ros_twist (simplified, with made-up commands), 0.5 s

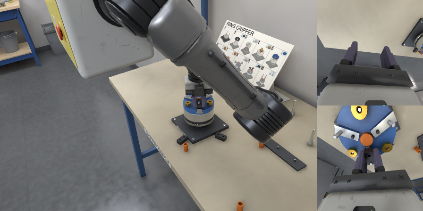R 301 -6 143, 0 1 -100, 86 -51 0, 20. L 350 358 229, 0 0 -100, -6 -100 0, 60. Base. Camera -140 -662 698, 32 75 -58, 88 -46 -11

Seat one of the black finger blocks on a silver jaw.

right_twist: {linear: {x: 0.000, y: -0.001, z: -0.006}, angular: {x: 0.00, y: 0.00, z: 0.00}}
right_gripper: {position: 0.030}
left_twist: {linear: {x: 0.000, y: 0.000, z: 0.000}, angular: {x: 0.00, y: 0.00, z: 0.00}}
left_gripper: {position: 0.060}
cmd_vel: {linear: {x: 0.000, y: 0.000}, angular: {z: 0.000}}
